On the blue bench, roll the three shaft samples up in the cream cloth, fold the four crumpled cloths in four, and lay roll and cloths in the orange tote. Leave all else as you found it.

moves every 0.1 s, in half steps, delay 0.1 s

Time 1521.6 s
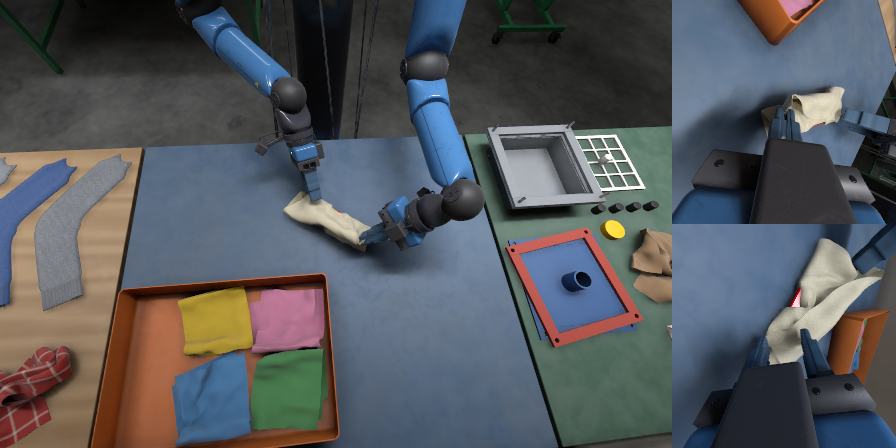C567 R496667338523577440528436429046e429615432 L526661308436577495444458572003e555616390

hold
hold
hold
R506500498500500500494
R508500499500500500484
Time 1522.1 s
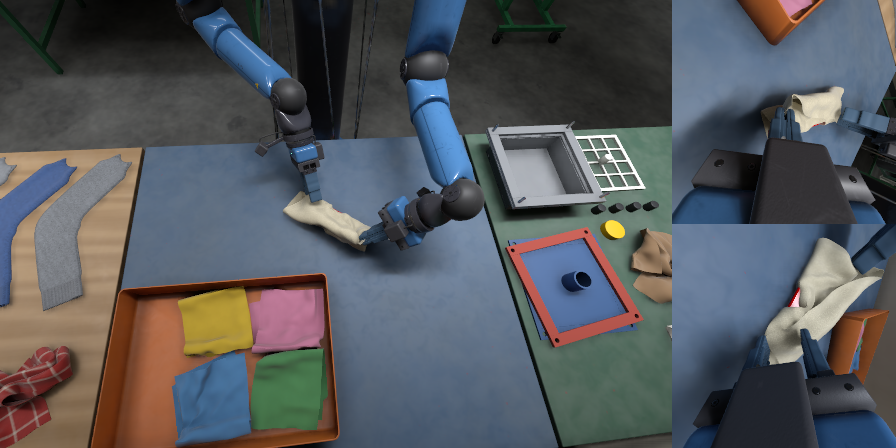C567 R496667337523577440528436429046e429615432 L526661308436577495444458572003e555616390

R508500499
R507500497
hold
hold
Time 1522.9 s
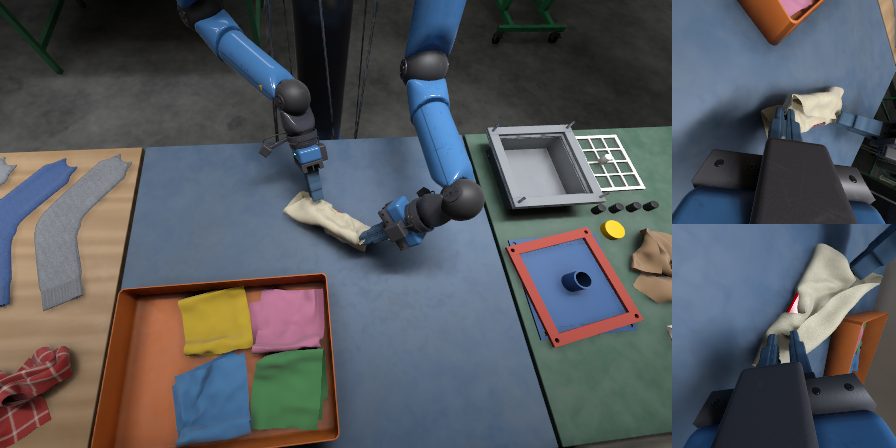C567 R498668337523577440528436429018e430616430 L526661308436577495444458572003e555616390

hold
hold
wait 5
R504496499500502500510
R506492498500506500509
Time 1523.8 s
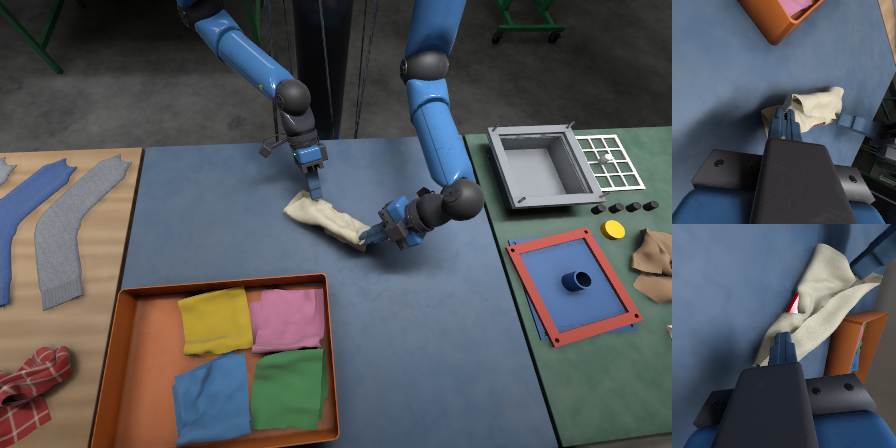C567 R498668337523577440528436429000e430616430 L526661308436577495444458572003e555616390

R512486497499508498500
R516482496497510499513
R517480493498512501500
R516482491498512501509
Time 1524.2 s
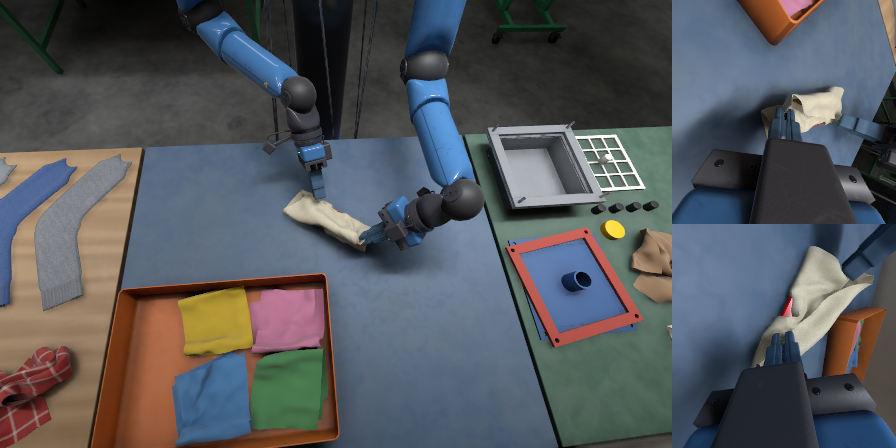C567 R501664336519576438522435428009e432617426 L526661308436577495444458572003e555616390

R516488487497512499500
R517492484497512499505
R519494482497510499500
R519496482497510499504
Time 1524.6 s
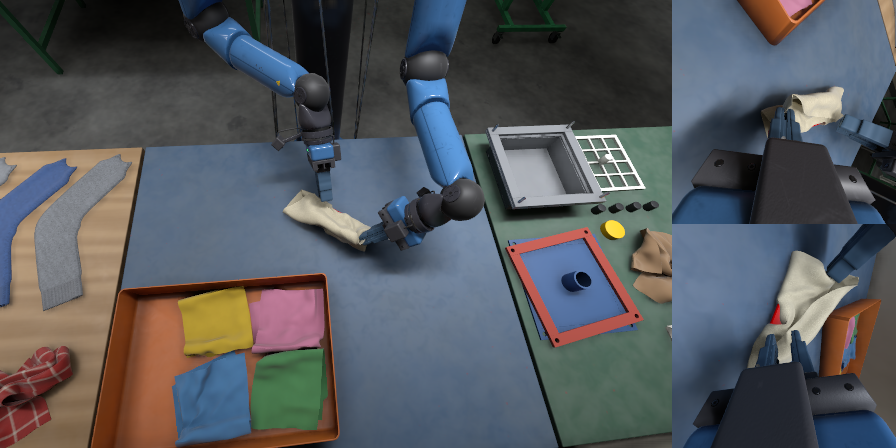C567 R504662333514575435516434427022e435617423 L526661308436577495444458572003e555616390

R517494483497510499500
R517494483498510501505
R519494482498510501500
R519494482497510499504
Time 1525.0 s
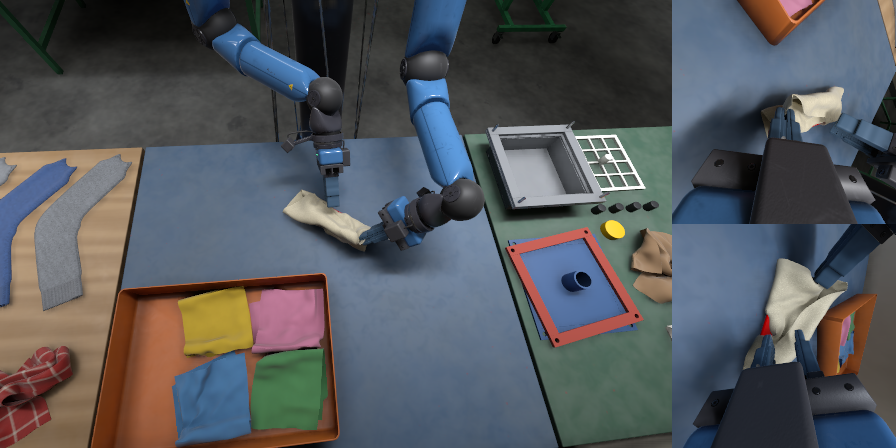C567 R508661329509573433510432427031e440618418 L526661308436577495444458572003e555616390

R516496481496510500500
R513500480496510500504
R508502477494510500500
R506504476494510500503
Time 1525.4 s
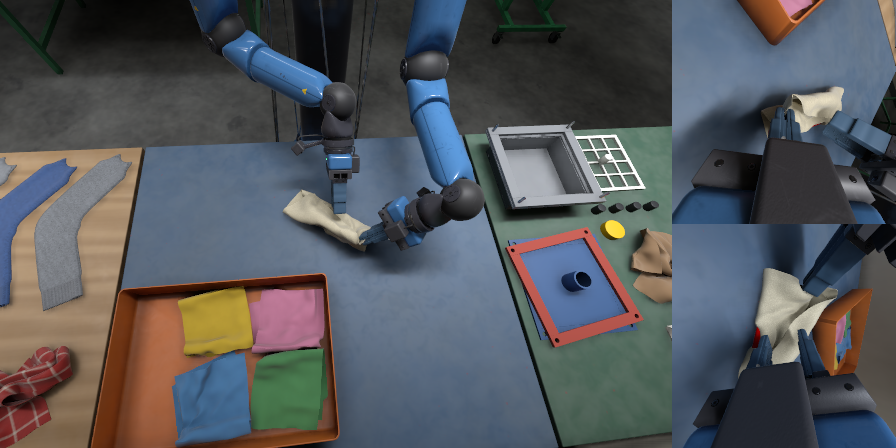C567 R512661325504572430505430429039e445619414 L526661308436577495444458572003e555616390

R504508477496510500500
R502506473496508500500
R499504475
R496502474497502499500
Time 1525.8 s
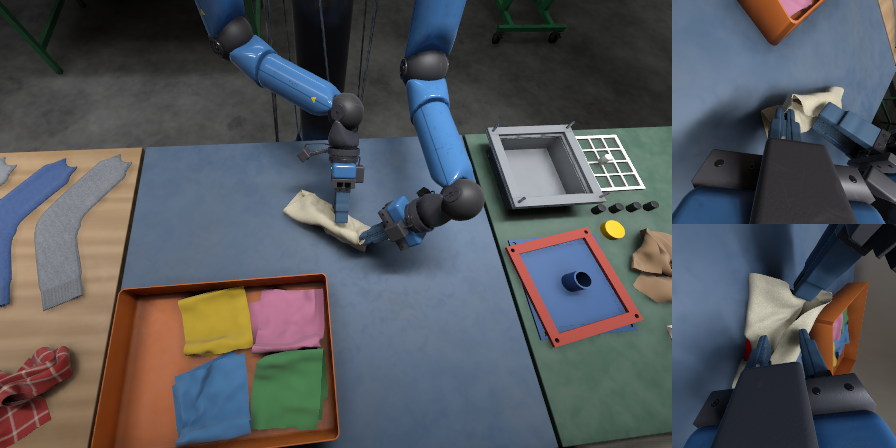C567 R513662319499568427499427432042e450618410 L526661308436577495444458572003e555616390

R496502474
R497502475500500500500
R496502480
R499500487
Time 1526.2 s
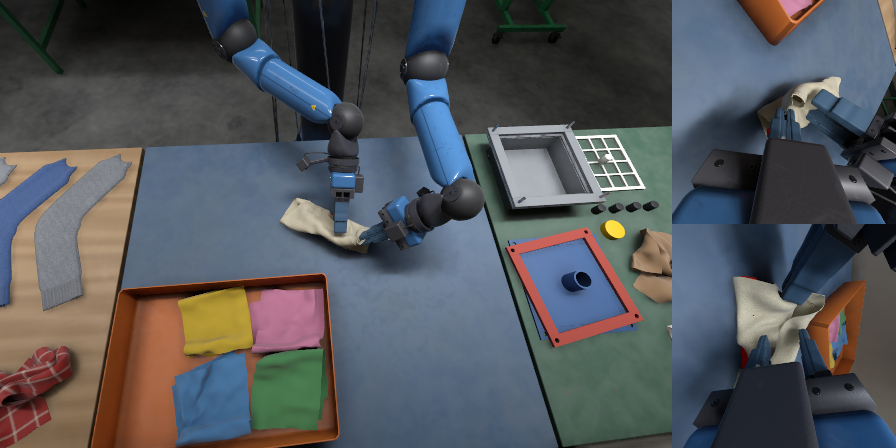C567 R512662314499568427499427432042e452618408 L526661308436577495444458572003e555616390

R500500494
hold
hold
hold
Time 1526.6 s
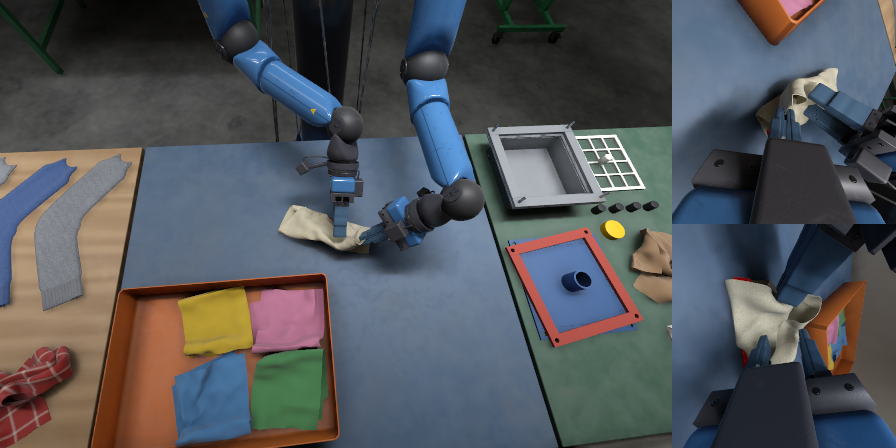C567 R512662312499568427499427432042e453618408 L526661308436577495444458572003e555616390

hold
R500498504504502500495
R497496510508504499485
R497494514514506499500
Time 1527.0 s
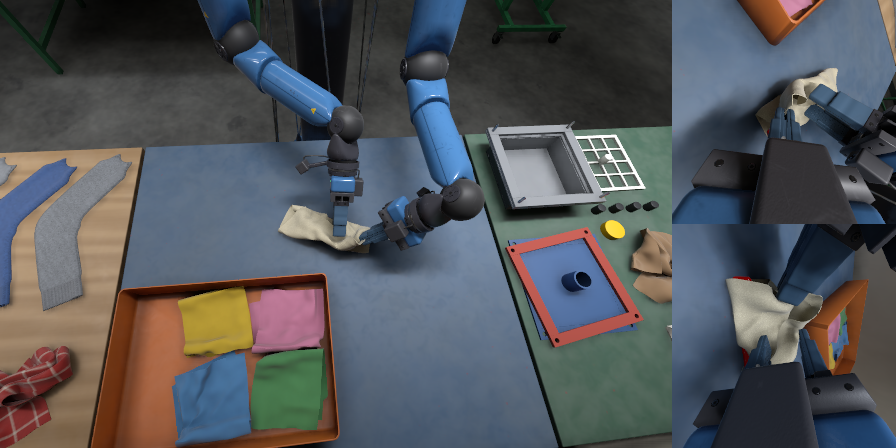C567 R512662313498570428498428430042e453618407 L526661308436577495444458572003e555616390

R497494519519508499481
R497496519523508497500
R495500515523508497494
R495502515523510497500
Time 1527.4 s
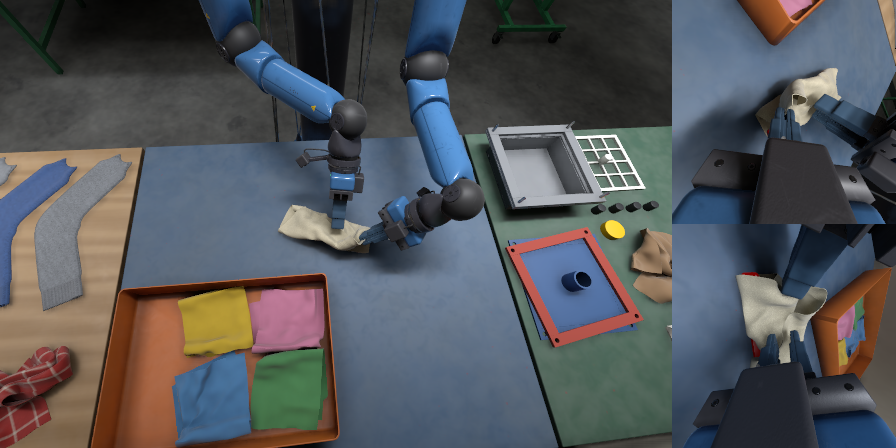C567 R511661316496580440493439421013e454618406 L526661308436577495444458572003e555616390

R497502514525510497495
R496500512525510497500
R497502514523510497494
R496504512523508497500
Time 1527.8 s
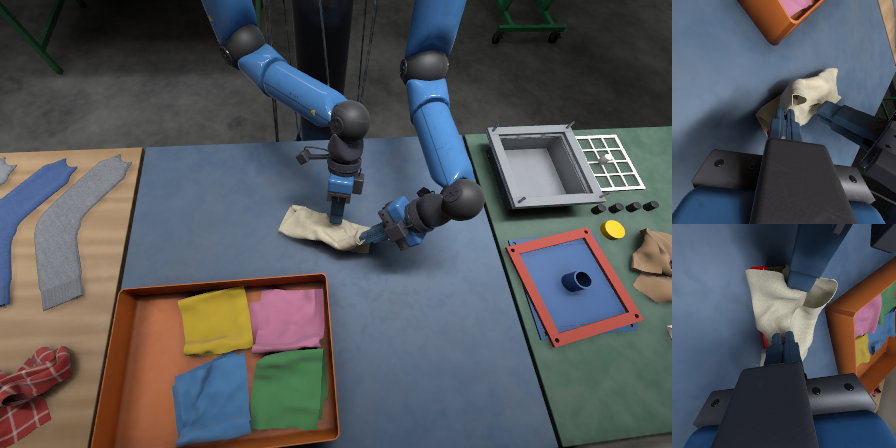C567 R510662319494589455485455412000e457617403 L526661308436577495444458572003e555616390

R496504510525508497500
R495508509525508497500
R498512505524508495500
R497516503524508495500
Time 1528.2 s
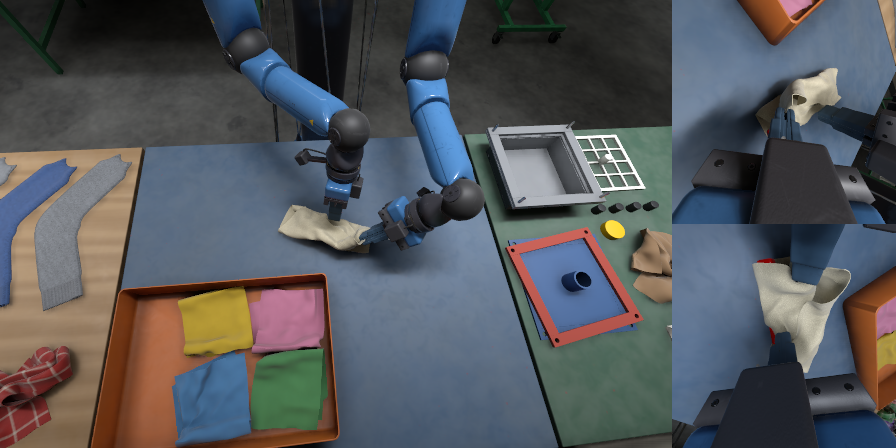C567 R509664322494596472479471407000e460616398 L526661308436577495444458572003e555616390

R496516501522508496500
R498512501518506497500
R500506500512504497500
R498502501506502498500
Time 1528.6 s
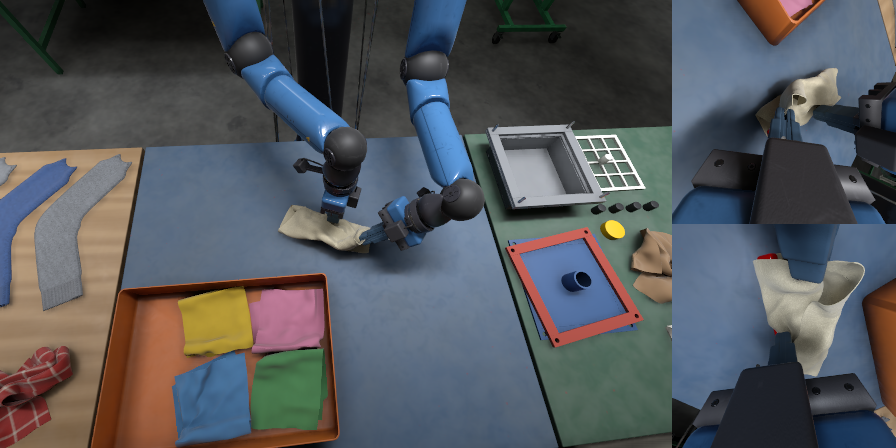C567 R509667322496599487473486405000e462614393 L526661308436577495444458572003e555616390

hold
R501500502
hold
hold
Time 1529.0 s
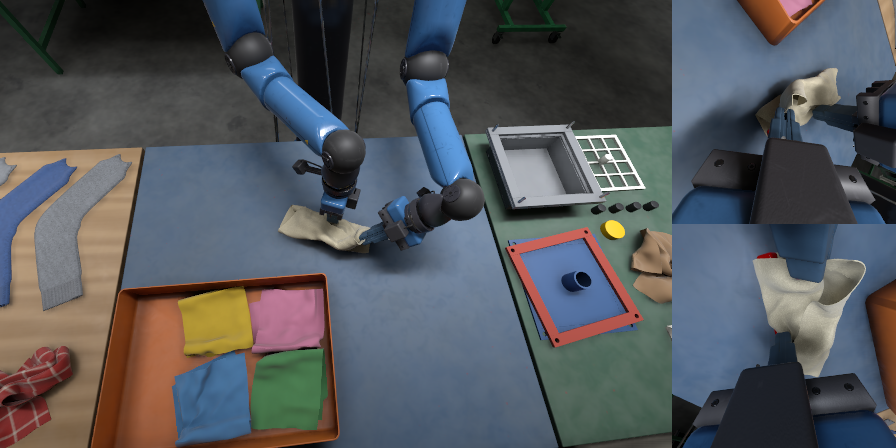C567 R508667322497599488472488405000e462614392 L526661308436577495444458572003e555616390

hold
R500506500502502499500
R500514500504504499500
R500516500
R500516500
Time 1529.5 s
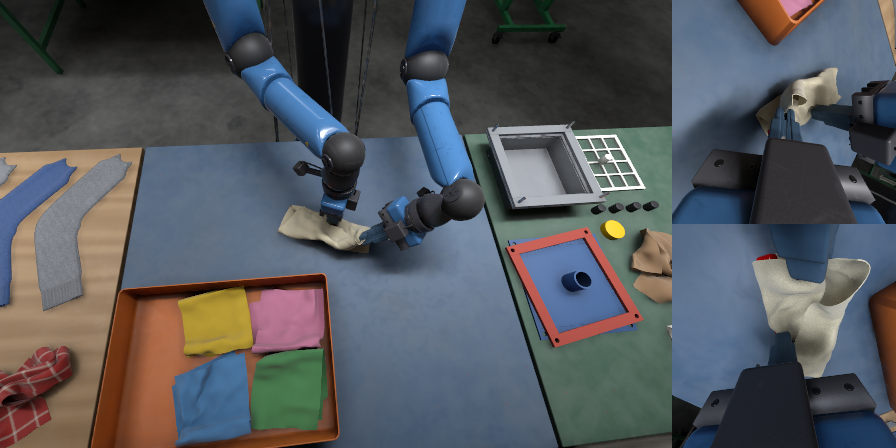C567 R509669322497599490471490405000e462614391 L526661308436577495444458572003e555616390

R498512501
R499514503
R498512501
R498510501
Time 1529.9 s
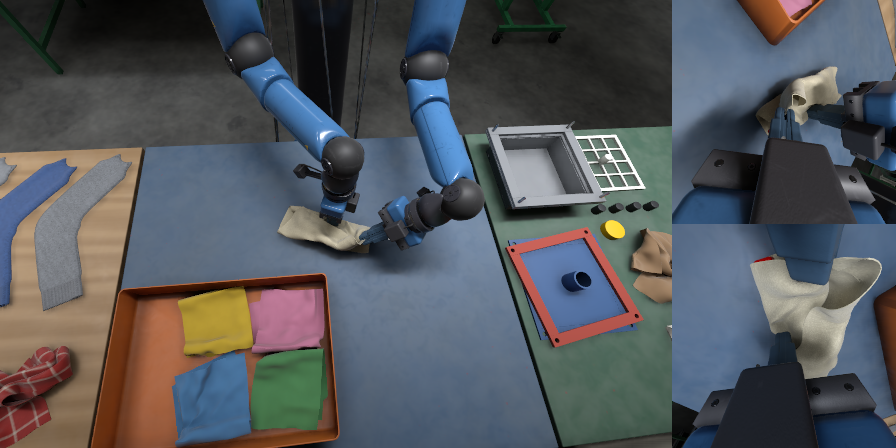C567 R509671322497599490471489405000e462614391 L526661308436577495444458572003e555616390

hold
hold
hold
hold
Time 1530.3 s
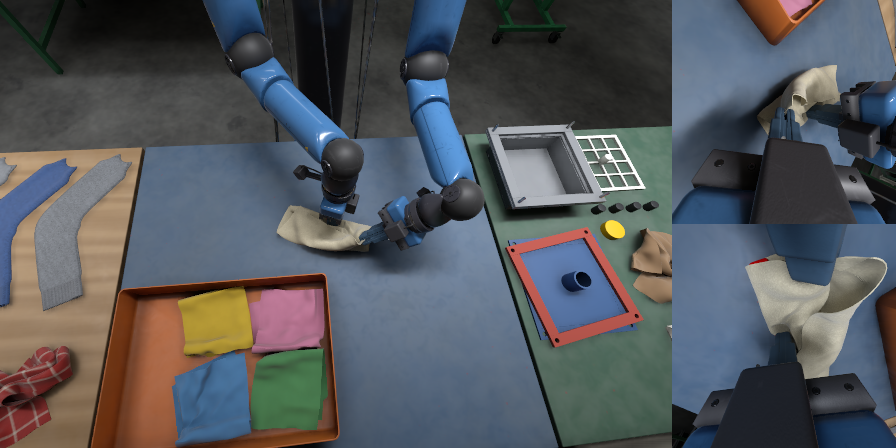C567 R509671322497599490471489405000e462614391 L526661308436577495444458572003e555616390

hold
R498504505501498502500 L500502500
R497504510501496502500 L500504500502500499500
R498506516500492500500 L499508503504498500500
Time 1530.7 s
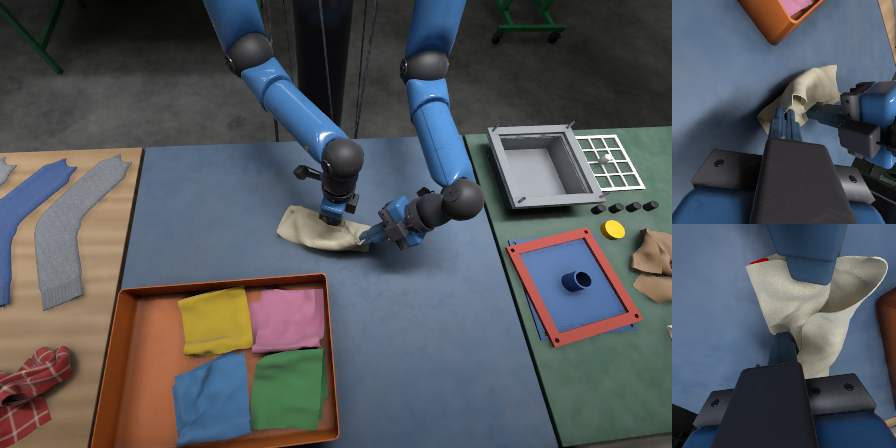C567 R509671322497599490471489405000e462614392 L526661308436577495444458572003e555616390

R497506520500490500500 L497510503504496500500
R497504525501488502500 L496510506504496500500
R495504526501488502500 L496510506504496500500
R494504524502490499500 L496510506
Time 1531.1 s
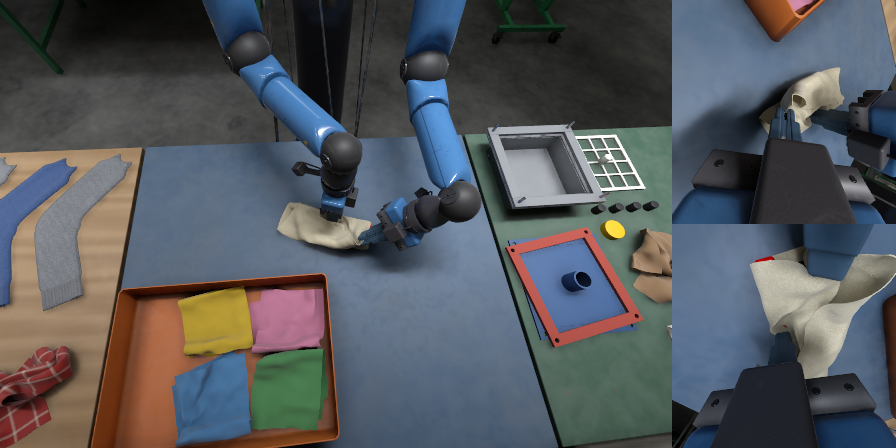C567 R508671325498599489478489403000e461615395 L525664308436577496443456569003e555616390

R496504523502490499500 L498510505504496500500
R496504523501490502500 L498510505
R494504524501490502500 L498510505504496500500
R494504524501490502500 L498510505
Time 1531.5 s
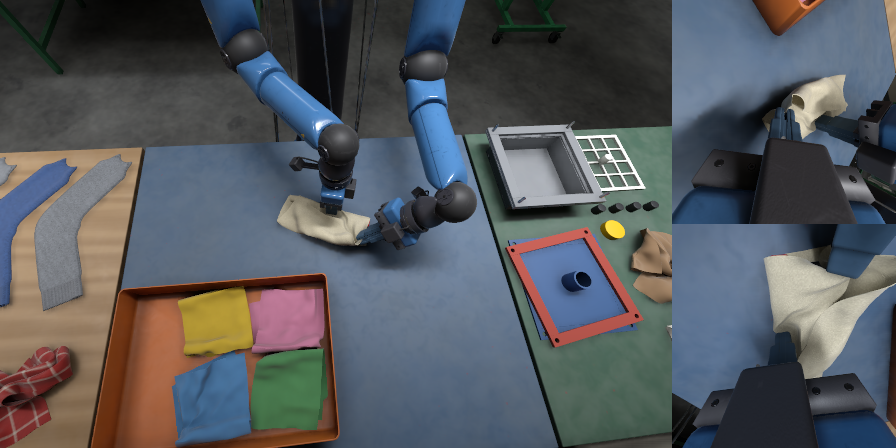C567 R508671330499599489485489402000e458616398 L524666310436577497441454566003e555616391

R494504524502492499500 L498510505504496499500
R494502524502492499500 L496512506504496499500
R494502524501492502500 L496512506504496500500
R494502524501492502500 L499510507
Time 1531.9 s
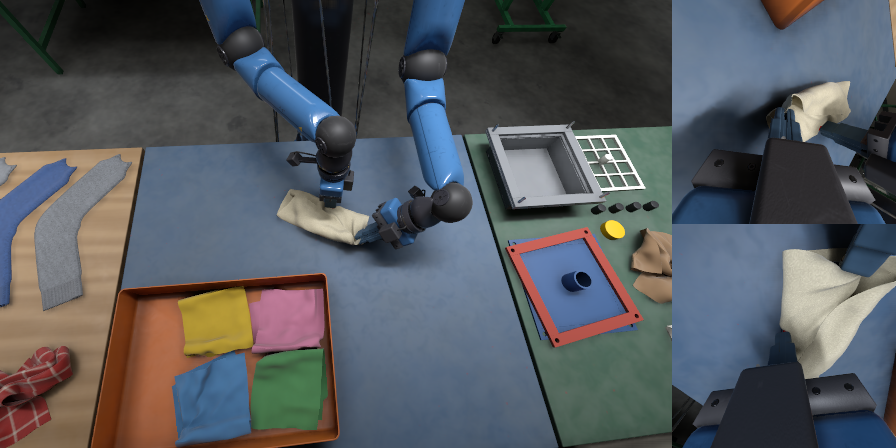C567 R507672335500599489492489401000e456617402 L524668311436577497439452564003e555616392

R496502521500492500500 L499512507504498500500
R497500514500494500500 L498512505
R499500509500496500500 L498510505504498499500
hold
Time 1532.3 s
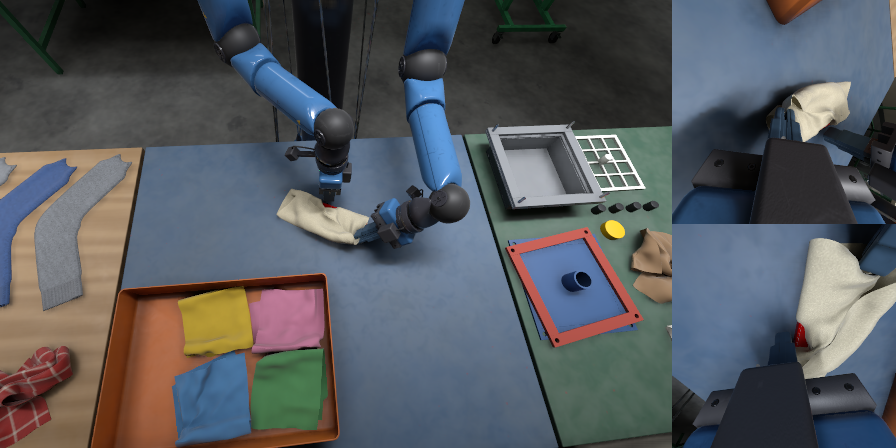C567 R506672339499599489497489401000e453618405 L523670312435576498439450561003e555616392

R498500501 L500508504
hold
hold
hold
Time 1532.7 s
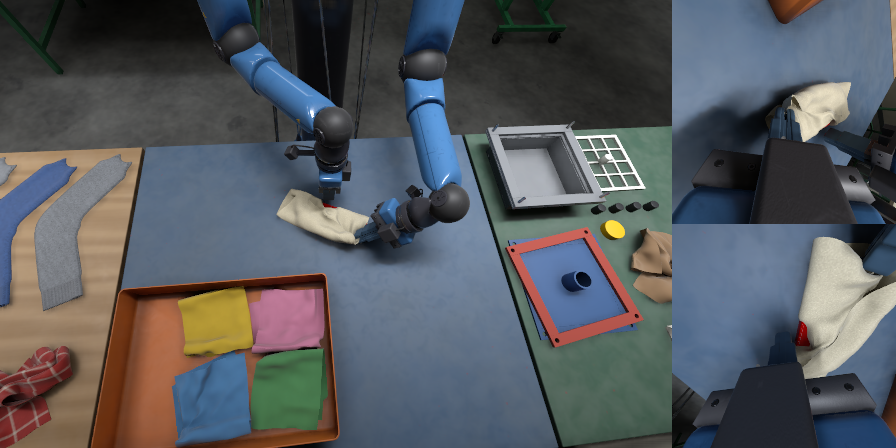C567 R506672340500599489498489401000e453618405 L523670312436576498438450561003e555616392

R501496497500502500500 L498504501
R501490497500504500500 L499500498
R501484493500510500500 L500494494
R503482490500514500500 L499486487
R502484484500516500500 L499484487
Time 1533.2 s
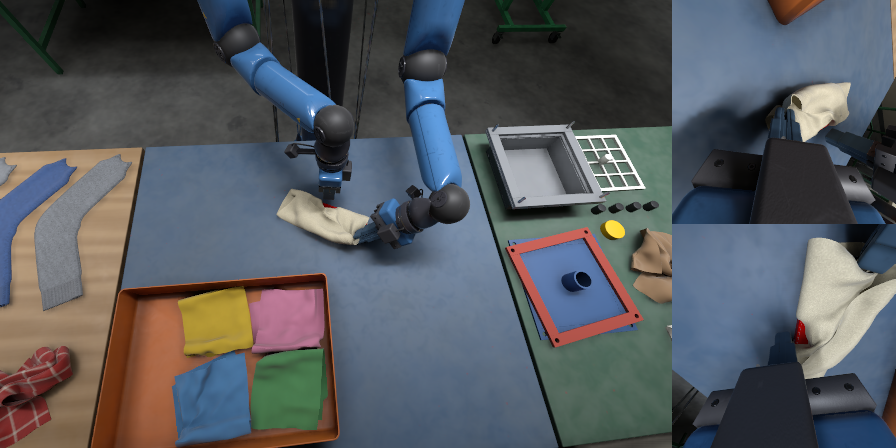C567 R506670339499599489494489401000e454618405 L523669311436577499438450560003e555616391

R501488480500518500500 L501488491
R503490480500518500500
R503492480500518500500
R503500481500516500500
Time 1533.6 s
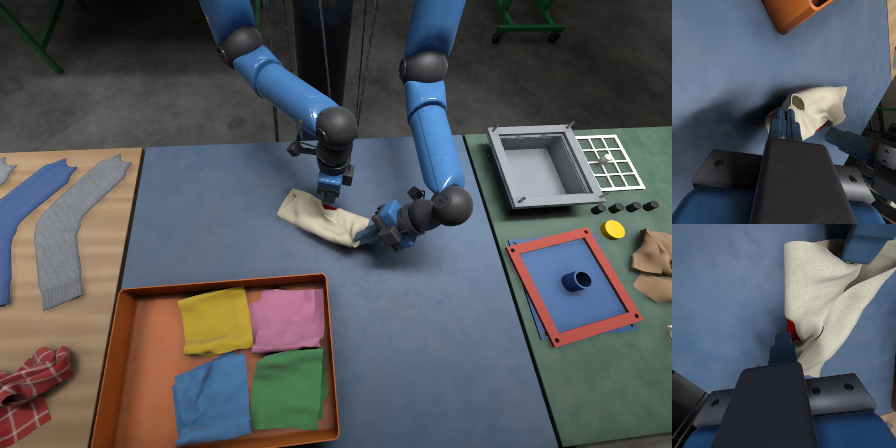C567 R506667335498599490481489402000e456617402 L523667309436577499438450560003e555615390

R502508484500514500500
R501512491500512500500
R500510496
R501506497500502500500
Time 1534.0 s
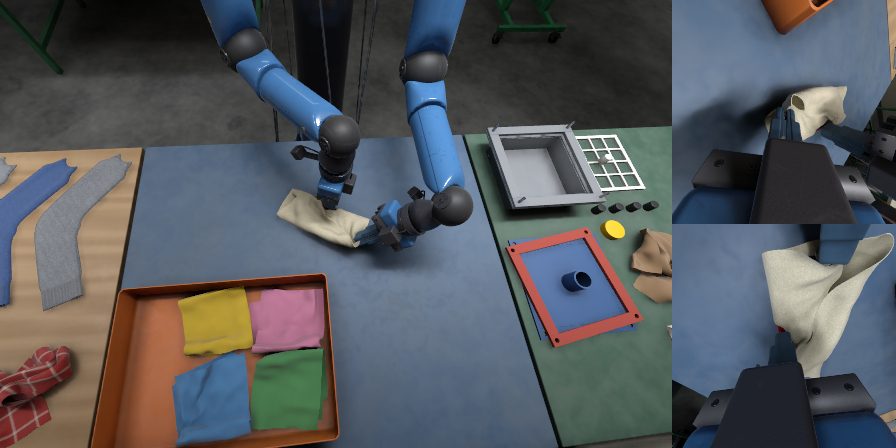C567 R507669332497599490470490405000e458616399 L523667309436577499438450560003e555615390

hold
R500498500
hold
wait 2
R499504498
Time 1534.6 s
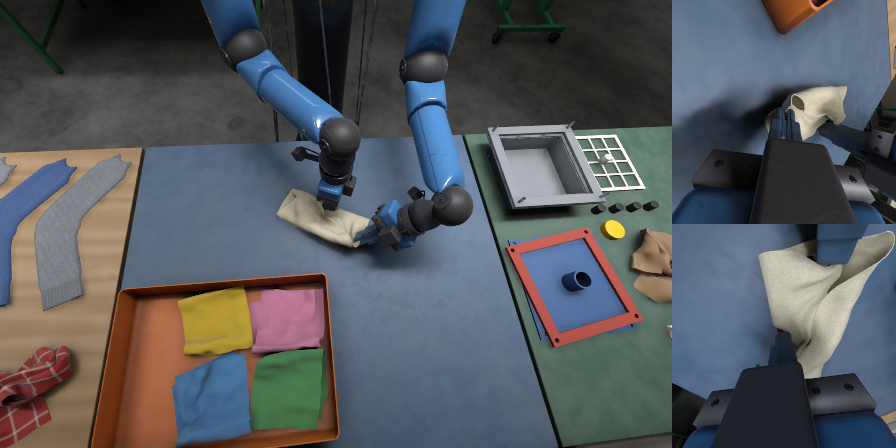C567 R507669331497599490469489405000e458616399 L523667309436577499438450560003e555615390

R499510498
hold
R500502500
hold
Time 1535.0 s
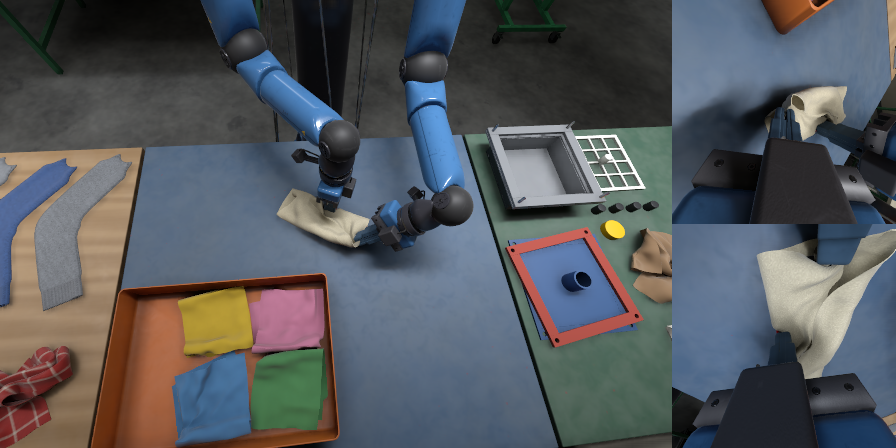C567 R507670331497599490469489405000e458616398 L523667309436577499438450560003e555615390

hold
R500502500
R500504500
hold
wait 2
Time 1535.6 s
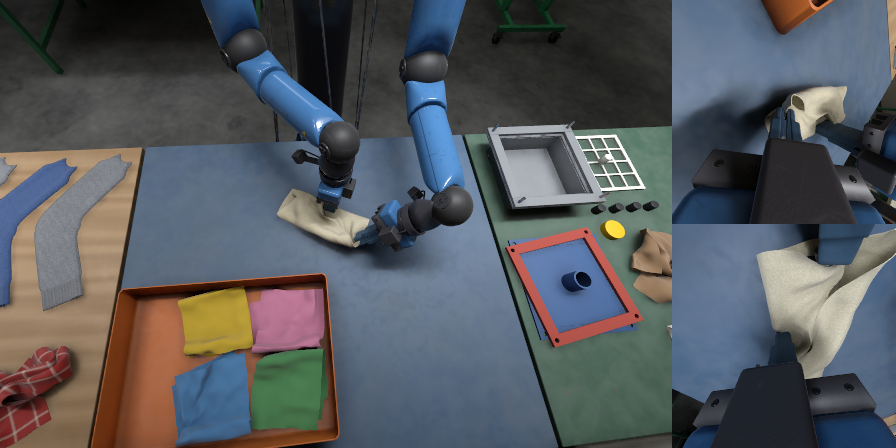C567 R507671331497599490470490405000e458616398 L523667309436577499438450560003e555615390

hold
R500502500
R500504500
hold
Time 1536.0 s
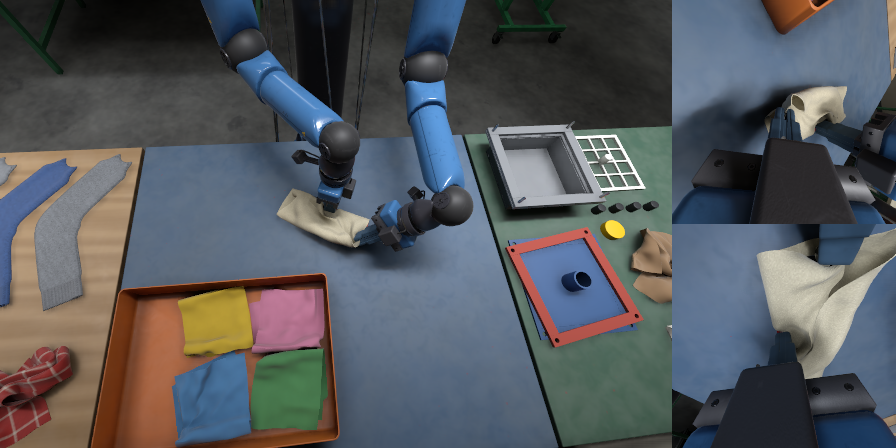C567 R507671331497599490470489405000e458616398 L523667309436577499438450560003e555615390

hold
hold
R498502501
R498504501
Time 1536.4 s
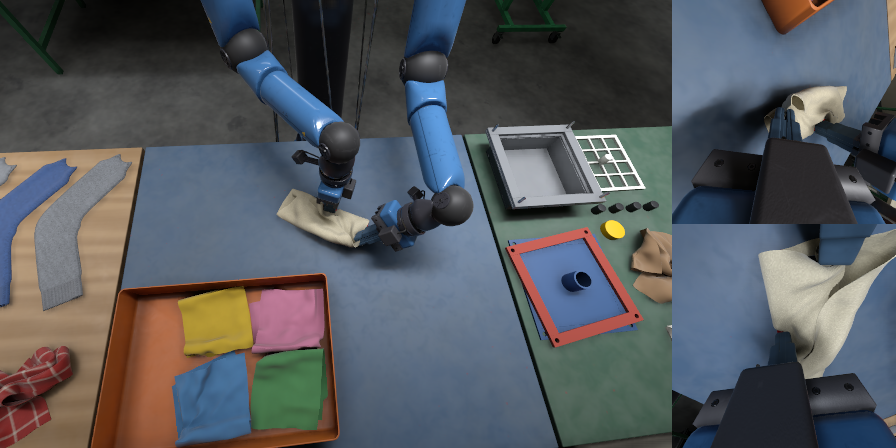C567 R507671331497599490470489405000e458616398 L523667309436577499438450560003e555615390

hold
hold
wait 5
R499502503500498500500 L499500503
R498502505500496500500 L500500504
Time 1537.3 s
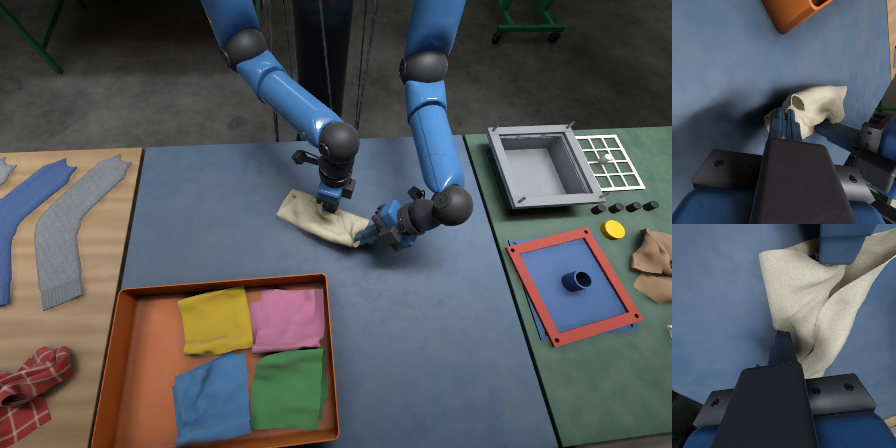C567 R507672331497599490470489405000e458616398 L523667309436577499438450560003e555615390

R496502512500492500500 L500500506
R496502517500490500500 L501500508
R496502517500490500500 L502502510
R496502517500488500500 L502502510
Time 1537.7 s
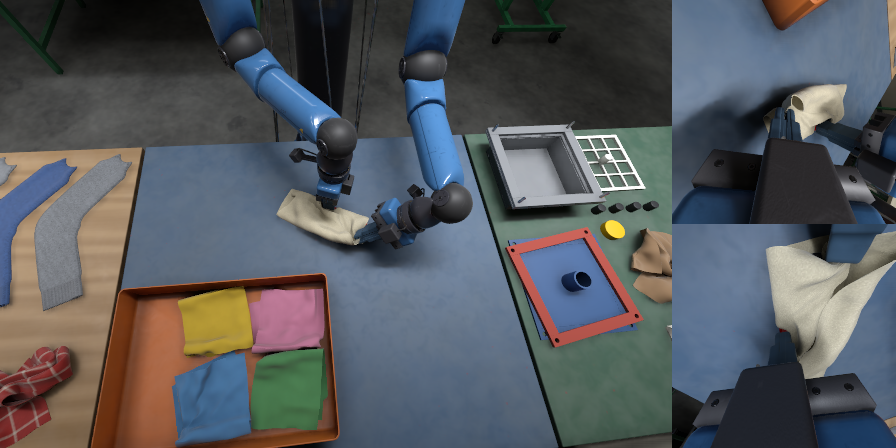C567 R506672333498599489475489404000e457617400 L523667311436577499438450560003e555616391

R497502519503488501500 L502502510
R497504519503488501500 L502504510
R496504517500490500500 L501506508500498500500
R495504519500490500500 L499506509502498499500
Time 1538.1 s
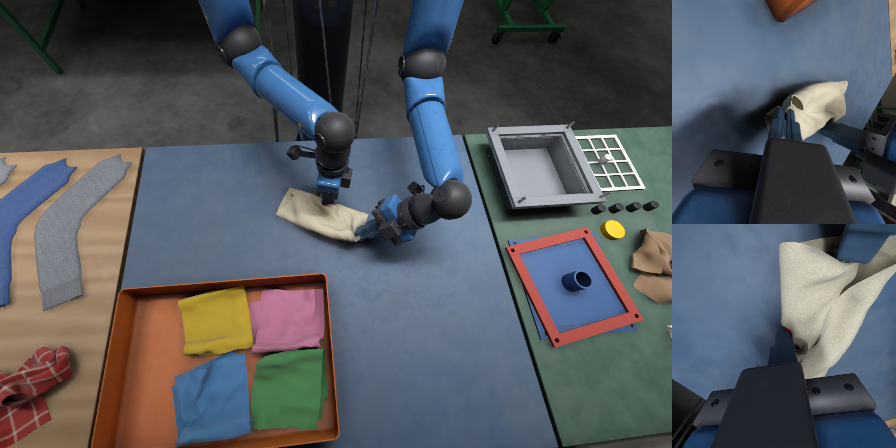C567 R506672337498599490484489402000e455617403 L524668313436577499438450560003e555616393

R495504519500490500500 L499504509503498501500
R496502517500490500500 L499504509
R498500516502490499500 L499506509502498499500
R497498514502490499500 L501506508
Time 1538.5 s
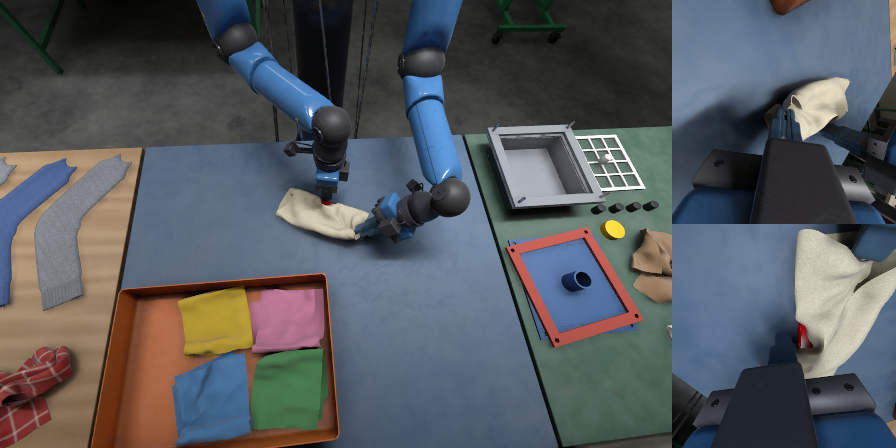C567 R505672341499599489491489401000e452618406 L524669315436577499438449559003e555617395

R498498512500492500500 L501504508
R499500509 L500504506
R500500504500498500500 L499504503502498499500
hold
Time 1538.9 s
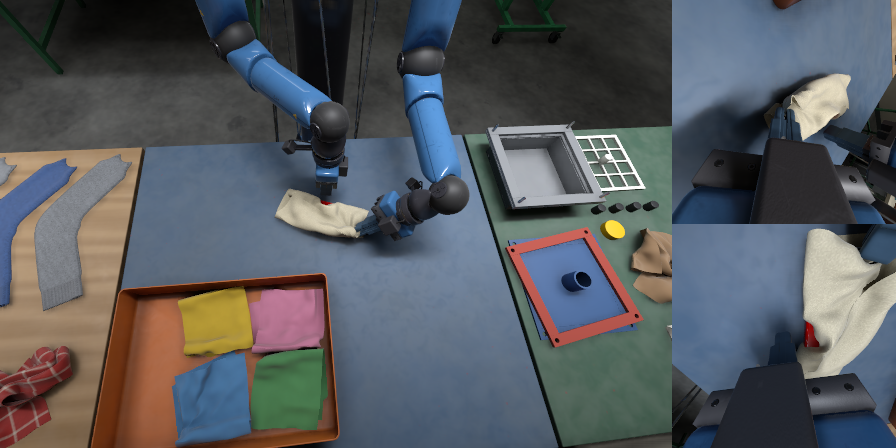C567 R504672343500599490496490401000e451618408 L524669316436577498437449558003e555617396

hold
hold
hold
R497494503497496499500
R492488507494492496510
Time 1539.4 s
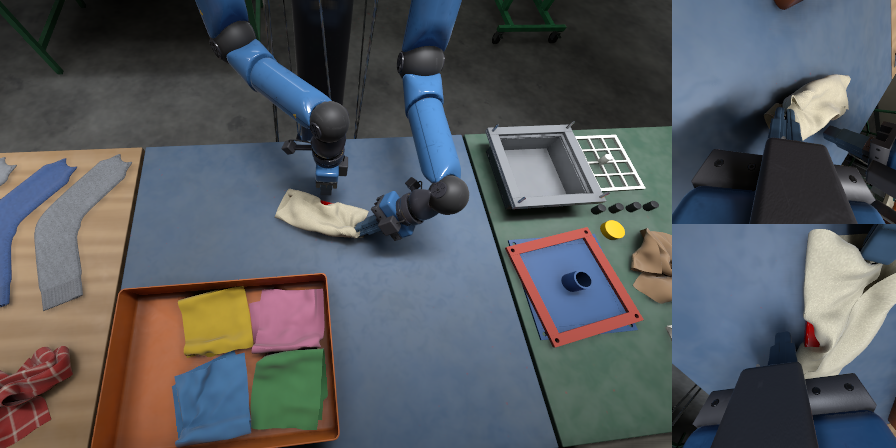C567 R504672343500599490497490401000e451618408 L524669316436577498437448557003e555617396

R486480514491486495508
R480472519490482491510
R477470518487480490500
R475474514486478491514
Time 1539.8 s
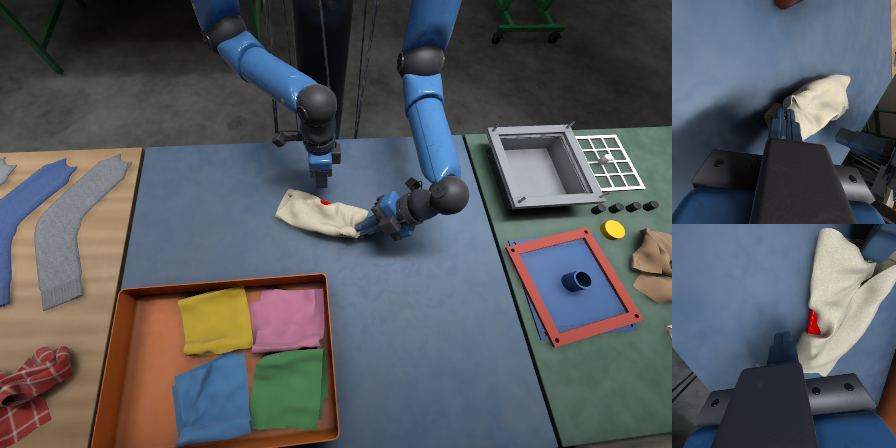C567 R501667347507598483507482402007e445619414 L524669316436577498437448557003e555617396

R473482509486478491500
R472488500486478491505
R472494494486476491500
R471498492486476491505
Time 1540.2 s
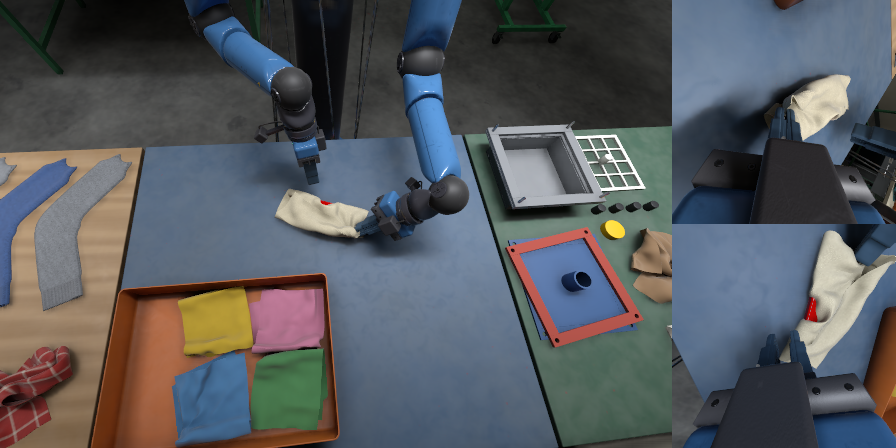C567 R495663348518595474522471407019e437618425 L524669316436577498437448557003e555617396

R468498491484478491500
R468498491484478493504
R471498492484478493500
R471498492486476491505
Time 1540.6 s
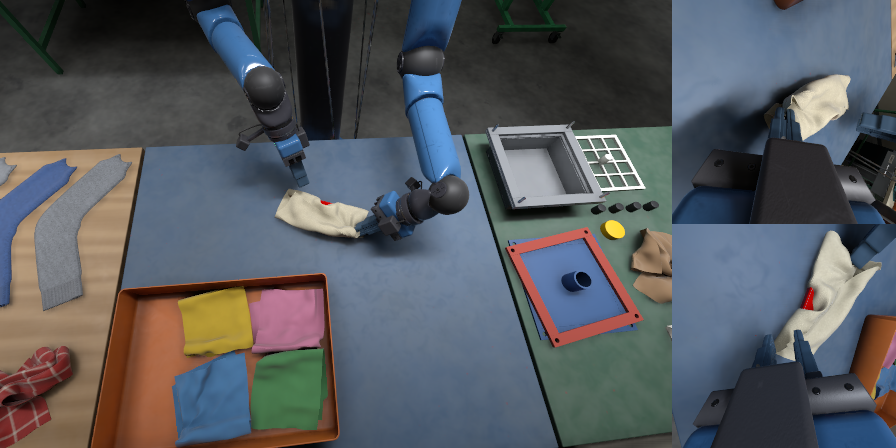C567 R488663346528590468536459416028e434616434 L524669316436577498437448557003e555617396

R469498493486476491500
R470500490484478491504
R475502491483478494500
R477504490483478494504
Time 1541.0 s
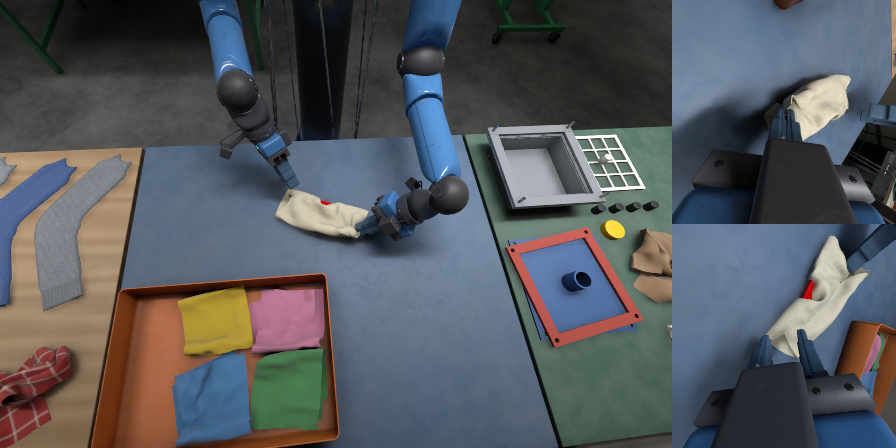C567 R482663344541584464546447429037e437614442 L524669316436577498437448557003e555617396

R478508489481478495500
R481508486481478495503
R484510487481480495500
R484510487481480495500
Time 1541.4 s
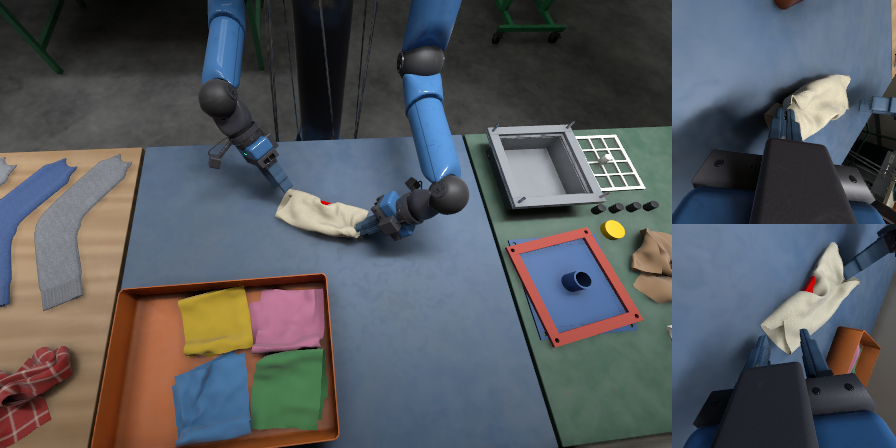C567 R477664342551576460554436446044e443613445 L524669316436577498437448557003e555617396

R486508491485484495500
R491504495490490497500
R497502497496494500500
hold
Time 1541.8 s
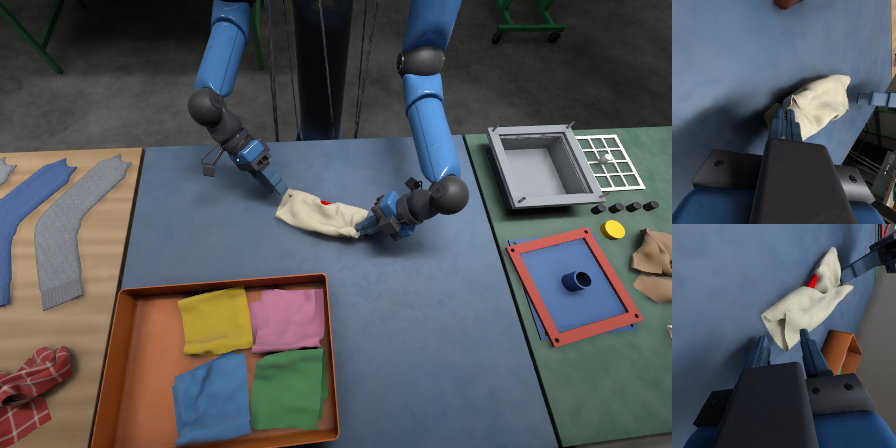C567 R475666340557571458557429458044e448614443 L524669316436577498437448557003e555617396

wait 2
R502502499
R506504500
R510504498
R514506497
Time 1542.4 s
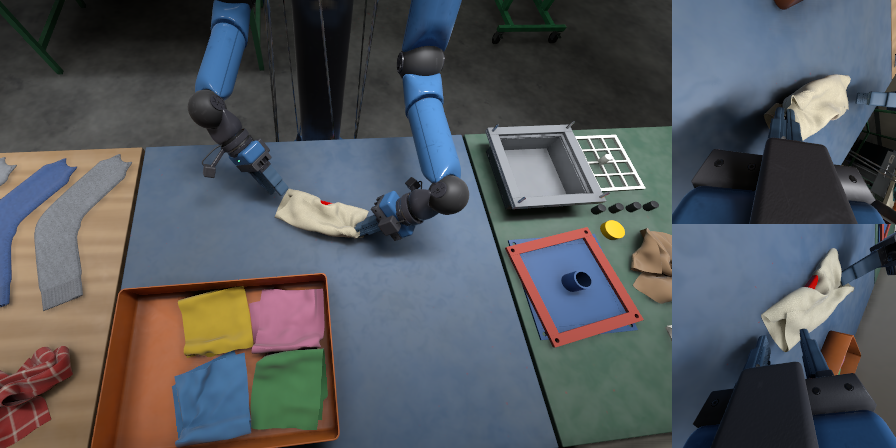C567 R475666340557571458557429459044e447614443 L524669316436577498437448557003e555617396

R516506496
R516506496
R513506495
R513504495
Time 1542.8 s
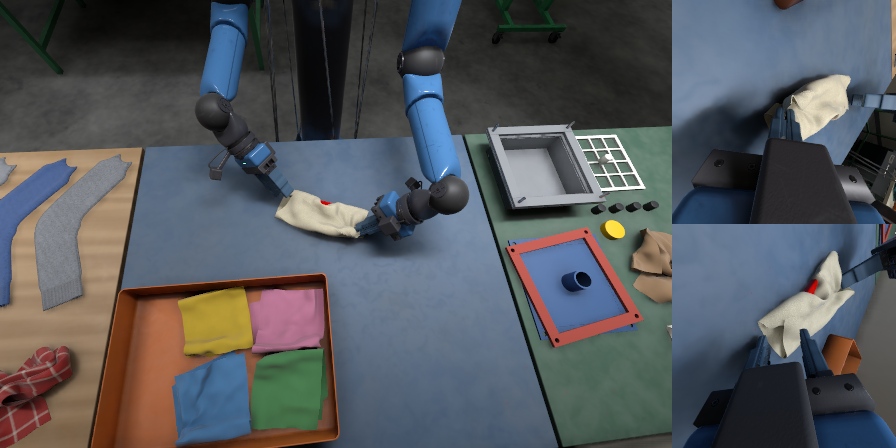C567 R479668339557571458558429459044e446614442 L524669316436577498437448557003e555617396

R514502492
R514502492
R514502492
R513500490
